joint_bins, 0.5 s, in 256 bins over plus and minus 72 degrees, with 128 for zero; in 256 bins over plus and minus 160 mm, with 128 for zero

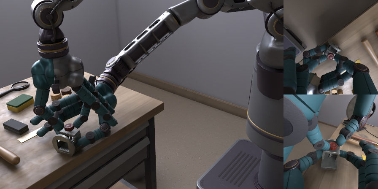R joints -46 100 11 41 70 38 -40, 446 828 838, -25 90 -34, 92 33 19, 56, tips 0 -45 223, 37 124 232, 0 39 224, -37 124 232. L joints 28 33 -40 82 13 54 167, 445 829 902, 0 0 -100, 61 79 0, 27, tips 0 28 231, 37 -142 224, 0 -27 234, -37 -141 225. Torso joints 30. Camera -296 1253 1423, 61 -64 -47, -74 -67 -5

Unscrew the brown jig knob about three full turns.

128 128 128 128 128 128 128 51 128 128 128 128 128 128 128 128 128 128 128 128 137 125 142 128 118 127 80 36 128 129 128 128 128 128 128 127 128 128 128 128 128
